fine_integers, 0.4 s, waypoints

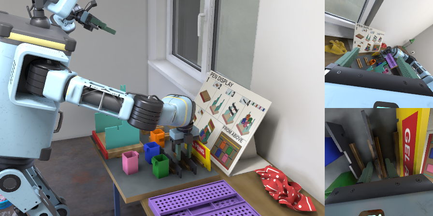R 545 -244 60, 0 -1 -100, 100 0 0, 37. L 391 250 505, 65 -69 -31, -57 -72 40, 110. Base. Camera -66 -1401 804, 38 85 -38, 92 -40 1
54530,-24435,5955,22113,22212,-41,3652,39116,24953,50545,20669,-3975,12338,11000,0,0,0

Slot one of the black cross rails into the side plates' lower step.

54466,-24372,5955,22174,22274,-42,0,39124,24961,50524,20670,-3973,12335,11000,4,1,0
